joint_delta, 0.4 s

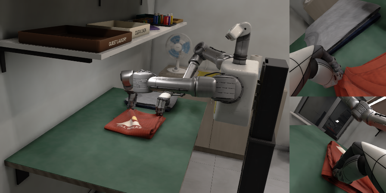R joints 78 72 -120 125 41 21 17, 466 -131 34, 4 47 -88, 7 88 48, 0, tips 19 50 132, 21 62 137, 6 55 134, -11 52 131. L joints 84 15 -80 67 96 -57 -22, 672 -135 33, -2 20 -98, -6 98 20, 0, tips 19 -52 131, 25 -60 136, 5 -59 136, -11 -53 131. Torso joints 661. Base. Camera -1 1450 720, 33 -88 -33, -93 -37 6

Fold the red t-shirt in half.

R500501495497496505501501t503525487i500477490m499493496 L505492492489506505496500t502480489i497518492m500510495r500500500 T501 B500500500
